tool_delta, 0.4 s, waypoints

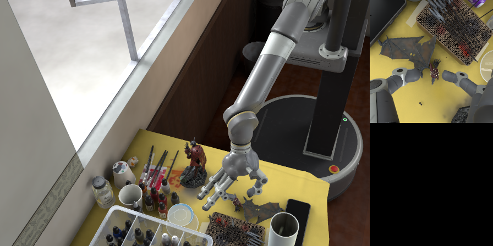R 78 1212 731, -2 92 -40, -96 -13 -25, 42, tips 0 -34 157, 30 125 157, 0 31 160, -30 125 157. Camera 1253, -6 75 66, 100 8 0

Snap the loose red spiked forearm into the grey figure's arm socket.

R495506507500498504489t500507500i500499500m500495500r500499500
